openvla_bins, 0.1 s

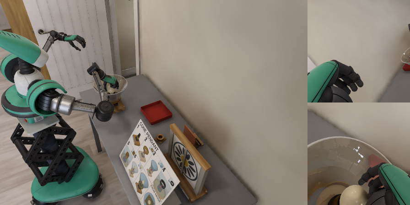R -302 -100 1549, -3 74 67, 94 -21 27, 46, tips 15 4 124, 15 87 125, 6 44 67, -10 41 58, -22 39 53. L -564 -426 1671, 61 66 44, -78 37 51, 35, tips 15 -22 124, 21 -72 125, 4 -72 125, -12 -72 121, -28 -75 109. Base. Camera 1141, 2 -75 -66

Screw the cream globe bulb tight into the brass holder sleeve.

128 128 128 128 121 122 123 128 130 128 128 128 128 128 128 129 128 128 128 128 128 128 128 128 128 128 128 128 92 128 128 128 128 128 128 128 128 128 128 128 128 128 128 128 128 128 128
